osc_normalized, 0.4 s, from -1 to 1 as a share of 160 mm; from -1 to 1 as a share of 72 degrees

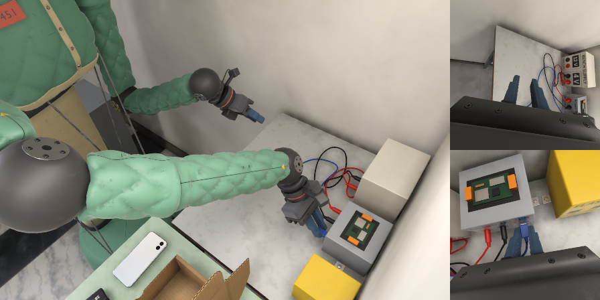R 901 56 49, 56 -8 -83, -14 -99 0, 16. L 609 273 130, 55 41 -73, 84 -31 45, 24. Base. Camera 953 -366 810, -40 53 -75, 85 52 -9

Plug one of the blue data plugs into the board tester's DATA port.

[0.052, -0.013, 0.005, -0.003, -0.003, 0.003, 0.99, 0.002, 0.001, -0.002, 0.000, 0.000, 0.000, 0.57, 0.000, 0.000, 0.000]
